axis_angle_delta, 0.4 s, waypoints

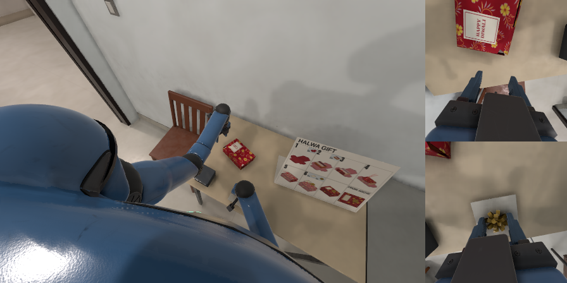R 340 -22 29, 17 -3 -98, -14 -99 0, 47. L 599 207 95, -1 0 -100, -89 46 0, 60. Base. Camera 94 29 866, 49 23 -84, 42 -91 0

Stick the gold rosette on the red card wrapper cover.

right position: -0.1 0.0 1.2; rotation: 0.52 0.05 -0.86 0.7; gripper: 4.5
base: 0.0 0.0 0.0
